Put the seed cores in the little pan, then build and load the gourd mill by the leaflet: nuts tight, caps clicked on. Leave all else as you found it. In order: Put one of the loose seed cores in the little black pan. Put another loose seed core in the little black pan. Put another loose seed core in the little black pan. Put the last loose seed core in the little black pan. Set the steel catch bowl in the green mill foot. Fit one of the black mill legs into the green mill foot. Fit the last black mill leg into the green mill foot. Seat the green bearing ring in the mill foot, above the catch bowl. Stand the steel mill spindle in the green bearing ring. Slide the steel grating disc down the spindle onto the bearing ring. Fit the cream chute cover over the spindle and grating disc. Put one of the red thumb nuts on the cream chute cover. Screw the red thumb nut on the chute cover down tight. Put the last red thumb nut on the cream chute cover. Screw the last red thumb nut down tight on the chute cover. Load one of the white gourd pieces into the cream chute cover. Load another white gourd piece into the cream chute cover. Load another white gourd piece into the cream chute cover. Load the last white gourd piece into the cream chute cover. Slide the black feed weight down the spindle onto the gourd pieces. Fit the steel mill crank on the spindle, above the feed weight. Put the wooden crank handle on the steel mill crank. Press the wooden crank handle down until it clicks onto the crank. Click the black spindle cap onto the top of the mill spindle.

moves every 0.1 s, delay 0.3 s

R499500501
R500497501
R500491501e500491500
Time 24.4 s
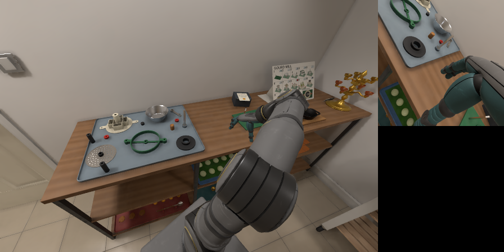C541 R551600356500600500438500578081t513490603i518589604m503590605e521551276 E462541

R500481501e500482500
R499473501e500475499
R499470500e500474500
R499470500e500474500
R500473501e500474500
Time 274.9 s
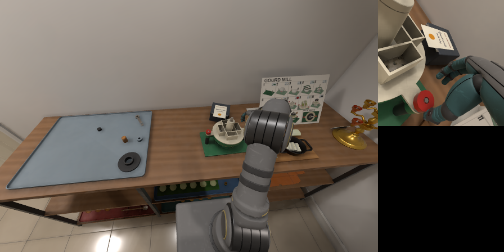C547 R576638383500600500464500593053t507506604i520572605m505572605e543561304 E494547

R481499507t509508501
R488500513t503505500
R499500516t498501500
R508500514t497499500
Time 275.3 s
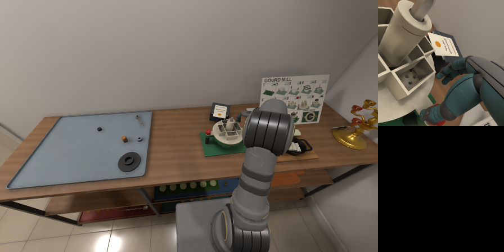C547 R570638381500600500464500593054t514505605i520572605m505572605e540559301 E494547

R514500512
R516500510
R518500508
R520500505t496498500
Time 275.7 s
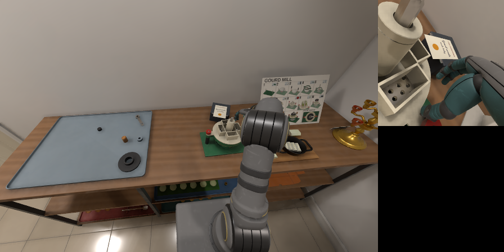C547 R569638386500600500464500593051t514508605i520572605m505572605e540560303 E494547

R523500503t493496500
R523501501t491494499
R517500494t494493499e504503503
R510500488t499498500
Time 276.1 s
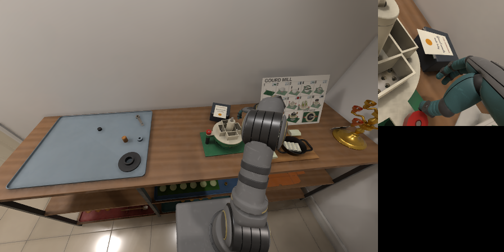C547 R575638389500600500464500593047t516512605i520572605m505572605e543563307 E494547

R501500484t502500500
R493499486
R487499488t502501500
R485500489
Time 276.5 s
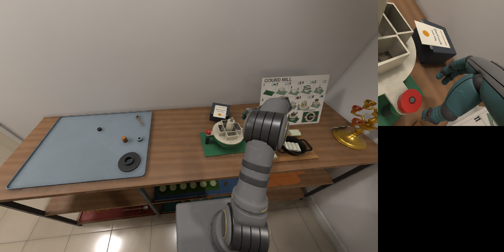C547 R580638387500600500464500593054t510505604i520572605m505572605e544565308 E494547

R488500489
R491500489t506500501
R495499492t507502501
Rt507503501
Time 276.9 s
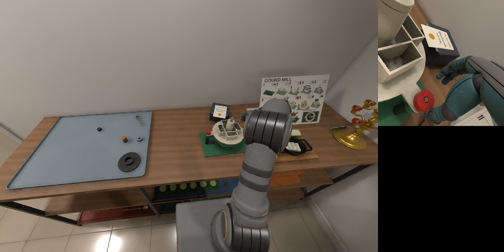C547 R577638382500600500464500593053t507506604i520572605m505572605e542561304 E494547

R500500499t503502500
Rt499501500
hold
R499500501
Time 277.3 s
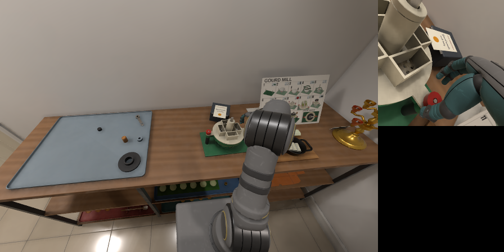C547 R575638380500600500464500593052t515507605i520572605m505572605e542559302 E494547

R494500502
R488500503t499500500
R484499503
R482499505
R485499510
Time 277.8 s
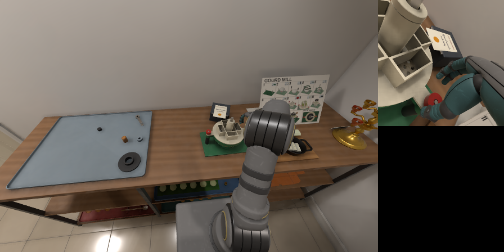C547 R574638380500600500464500593052t513507605i520572605m505572605e541559302 E494547

R489500515
R499500516
R508500514
R515500511
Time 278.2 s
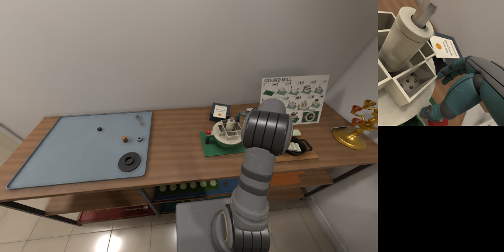C547 R568638382500600500464500593052t513507605i520572605m505572605e540559301 E494547

R517500510
R519500508
R521501506t495498499
R522500503t494496499
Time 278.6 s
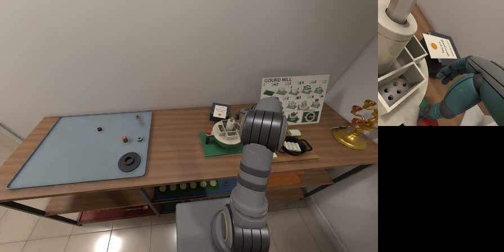C547 R570638387500600499464500593051t516508605i520572605m505572605e540561305 E494547

R521501501t494494499
R516500494t497494500
R510500487t500498500
R501499484t502500500
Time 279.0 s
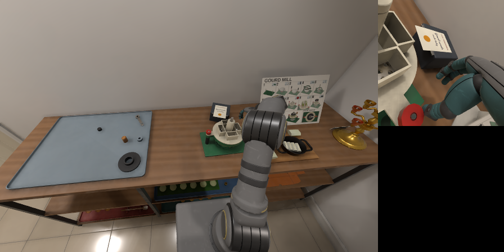C547 R577638389500600499464500593050t512509604i520572605m505572605e543564308 E494547

R493499486
R486499489
R484500491
R482500493
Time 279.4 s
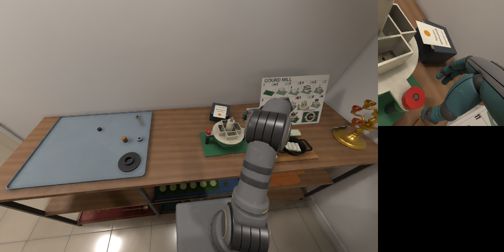C547 R580638385500600500464500593053t512506604i520572605m505572605e545564307 E494547

R480500494t506500501
R477500495t511501502
R476500498t516503502
R477499506t519506502
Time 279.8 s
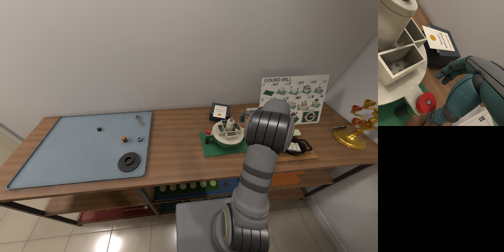C547 R575638382500600500464500593053t503506603i520572605m505572605e542561303 E494547

R486499514t512509501
R499500516t500502500
R508500514t496500500e500510513
R514500511t495499500
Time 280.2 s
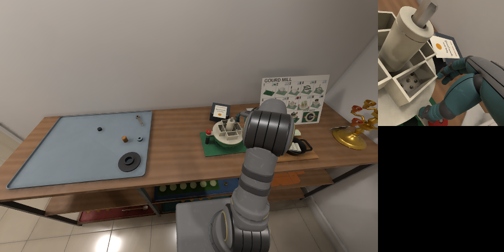C547 R568638382500600500464500593052t516507605i520572605m505572605e540559301 E494547

R516500510
R518500508t498499500
R521500506
R523500504t492496499
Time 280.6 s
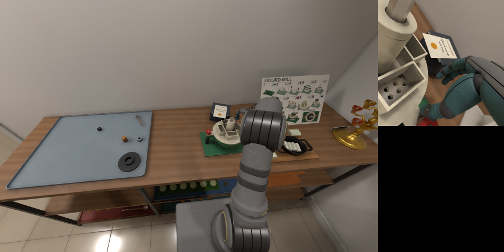C547 R570638387500600499464500593051t516508605i520572605m505572605e540561305 E494547

R521501501t493494499
R516500494t496495499
R510500487t500499500
R501499484
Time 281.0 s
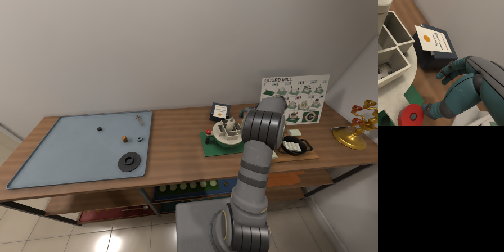C547 R577638389500600499464500593050t513509605i520572605m505572605e543564308 E494547

R493500485t502501501
R487500488
R485500489
R488500489
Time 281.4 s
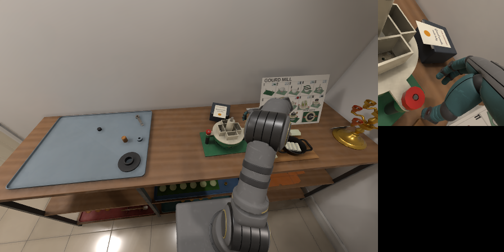C547 R580638385500600500464500593053t511506604i520572605m505572605e544564307 E494547

R492499490t504502500
R495500493t507502500
Rt505503500
Rt503502500
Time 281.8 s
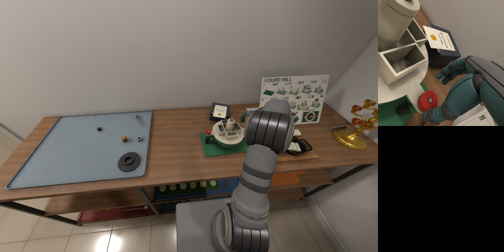C547 R576638381500600500464500593054t508505604i520572605m505572605e542560303 E494547

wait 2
R501499499500494500500t499500500i500495500m500495500
R502499499500488500500
R503499498500484500500m500495500
R503500498500483500500m500498500
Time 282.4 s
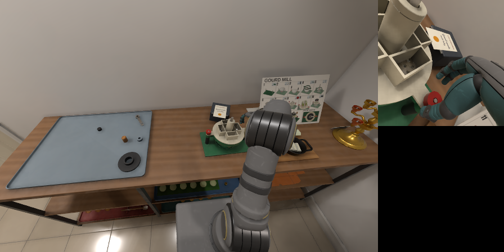C547 R575638380500600500464500593052t514507605i520572605m505572605e542559301 E494547

R502500498500482500500t500508500i499497500m500497500
R501500498500482500500t499502500
R501500498500482500500t499505500i500497500
R500500498500482501500m500499500
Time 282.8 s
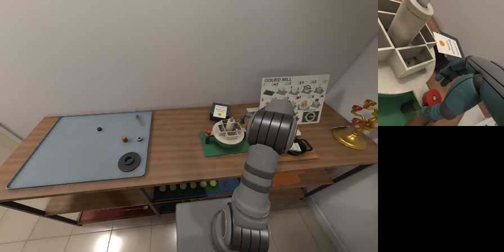C547 R576638379500600500450500586047t513507605i520567605m505567605e544561303 E494547

R501500498500482501500t501513498i500494499m500494498
R502500497500482500500t500502500i500499500m500499500
R503500497500482500500t500504500i500498500m500498500
R502500498500484500500t499498500i500498500m500499501
